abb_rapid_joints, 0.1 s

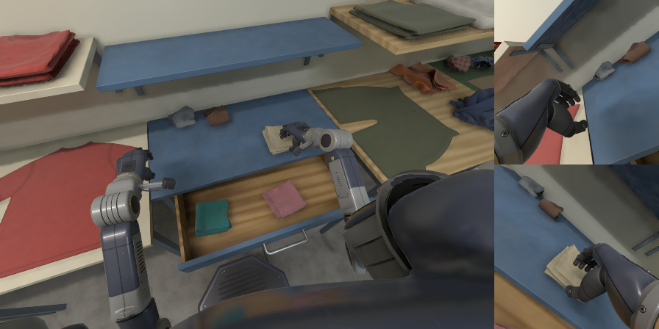R joints -96 -25 111 100 -138 58 160, 513 -328 868, 26 4 -96, 95 15 27, 45, tips 15 17 125, 21 77 125, 4 77 125, -13 78 122, -27 80 109. L joints -57 0 53 119 -4 -54 4, 511 177 932, 47 0 -89, -89 1 -47, 41, tips 15 -19 125, 21 -74 125, 4 -75 125, -12 -75 122, -28 -77 110. Torso joints 582. Base. Head -18 56. Camera 100 -23 1431, 53 -17 -83, -31 -95 0
T_ROB_R: MoveAbsJ [-95.8,-25.2,111.0,100.2,-138.2,58.1,159.5], vmax, fine, tool0;
T_ROB_R: g_MoveTo 45.4;
T_ROB_R: Set_thumb [14.6,17.0,124.7];
T_ROB_R: Set_index [20.9,77.3,125.5];
T_ROB_R: Set_middle [4.1,77.5,125.2];
T_ROB_R: Set_ring [-12.6,77.7,121.7];
T_ROB_R: Set_little [-27.3,79.5,109.1];
T_ROB_L: MoveAbsJ [-56.8,-0.1,52.8,118.5,-4.1,-53.8,3.8], vmax, fine, tool0;
T_ROB_L: g_MoveTo 40.7;
T_ROB_L: Set_thumb [14.7,-18.9,124.5];
T_ROB_L: Set_index [21.2,-74.3,125.5];
T_ROB_L: Set_middle [4.0,-74.8,125.5];
T_ROB_L: Set_ring [-12.2,-74.7,121.9];
T_ROB_L: Set_little [-27.7,-77.0,109.5];
Set_torso [582.1];
Set_base [0.0,0.0,0.0];
Set_head [-18.0,55.9];

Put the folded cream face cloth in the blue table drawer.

T_ROB_R: MoveAbsJ [-100.1,-25.4,112.1,97.4,-146.0,56.1,167.8], vmax, fine, tool0;
T_ROB_R: g_MoveTo 45.1;
T_ROB_R: Set_thumb [14.7,16.8,124.8];
T_ROB_R: Set_index [20.8,77.4,125.5];
T_ROB_R: Set_ring [-12.6,77.9,121.8];
T_ROB_R: Set_little [-27.4,79.7,109.1];
T_ROB_L: g_MoveTo 40.9;
T_ROB_L: Set_thumb [14.8,-18.2,124.6];
T_ROB_L: Set_index [21.1,-74.2,125.5];
T_ROB_L: Set_middle [3.9,-74.7,125.5];
T_ROB_L: Set_ring [-12.2,-74.9,122.0];
T_ROB_L: Set_little [-27.7,-77.1,109.5];
Set_base [0.0,-0.1,0.0];
Set_head [-17.9,55.9];
